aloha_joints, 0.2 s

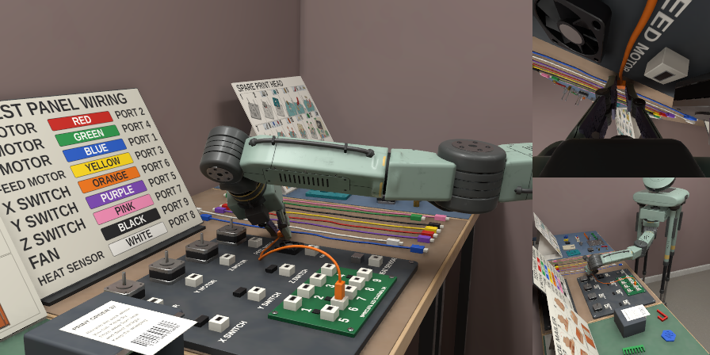R joints -14 89 83 41 -131 -104 -108, 801 -213 874, -49 -56 -67, 87 -39 -31, 13. Torso joints 600. Base. Camera 1065 800 1199, -23 -95 -22, -97 23 0
[-0.243, 1.554, 1.443, 0.711, -2.294, -1.809, -1.883, 0.10, 0.600, 0.000, 0.000, 0.000]

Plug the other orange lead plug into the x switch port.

[-0.264, 1.611, 1.472, 0.773, -2.303, -1.783, -1.915, 0.05, 0.601, 0.000, 0.000, 0.000]
